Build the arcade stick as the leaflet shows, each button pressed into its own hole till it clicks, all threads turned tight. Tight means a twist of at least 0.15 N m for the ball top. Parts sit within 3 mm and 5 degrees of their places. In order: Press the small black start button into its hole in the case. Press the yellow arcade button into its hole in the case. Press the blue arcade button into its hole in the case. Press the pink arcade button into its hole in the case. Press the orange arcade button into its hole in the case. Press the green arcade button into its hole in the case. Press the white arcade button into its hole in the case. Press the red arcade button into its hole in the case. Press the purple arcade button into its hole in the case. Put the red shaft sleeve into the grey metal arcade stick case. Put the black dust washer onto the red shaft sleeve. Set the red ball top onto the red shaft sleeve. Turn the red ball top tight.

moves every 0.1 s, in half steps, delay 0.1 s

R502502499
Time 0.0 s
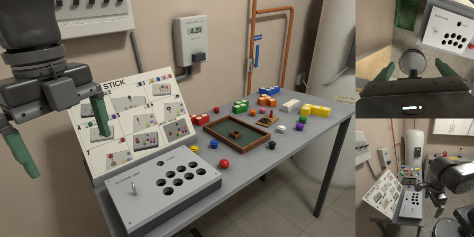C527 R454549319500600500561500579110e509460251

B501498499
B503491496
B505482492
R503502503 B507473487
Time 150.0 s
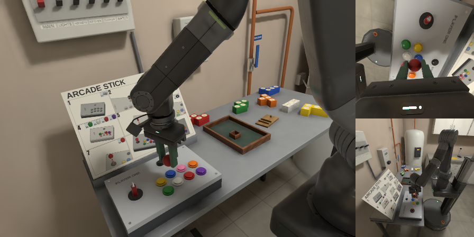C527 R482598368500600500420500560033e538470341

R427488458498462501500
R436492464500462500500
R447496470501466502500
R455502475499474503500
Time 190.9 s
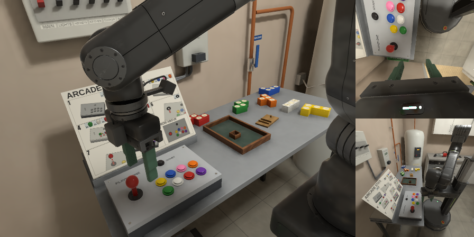C527 R475573333499600500570500428060e552463327

hold
hold
hold
hold
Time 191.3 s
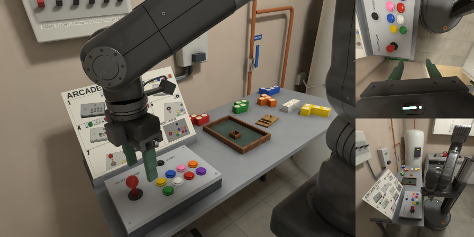C527 R475573333499600500570500428060e552463327

done
